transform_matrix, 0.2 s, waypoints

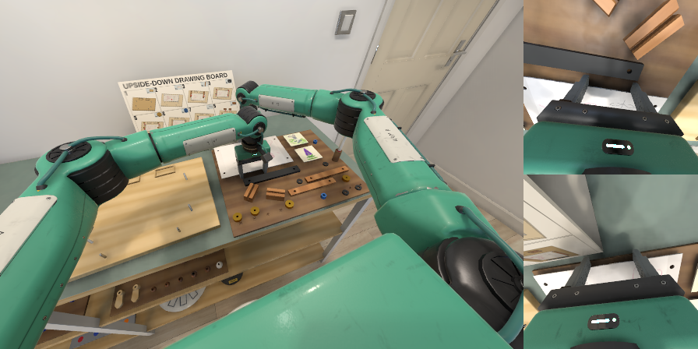R 771 -246 28, 11 -1 -99, -7 -100 0, 80. L 565 -186 24, 3 0 -100, 7 100 0, 80. Base. Head -23 46. Camera 130 -34 486, 64 -27 -72, -39 -92 0
right matrix: 0.992 -0.065 0.112 0.771 -0.065 -0.998 -0.007 -0.246 0.113 0.000 -0.994 0.028; gripper: 0.080
left matrix: -0.997 0.065 0.031 0.565 0.065 0.998 -0.003 -0.186 -0.032 -0.001 -1.000 0.024; gripper: 0.080
base: 0.000 0.000 0.000
head: -0.404 0.797

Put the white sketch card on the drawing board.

right matrix: 0.994 -0.057 0.090 0.764 -0.057 -0.998 -0.004 -0.242 0.090 -0.001 -0.996 0.026
left matrix: -0.997 0.057 0.054 0.574 0.057 0.998 -0.005 -0.185 -0.054 -0.002 -0.999 0.025
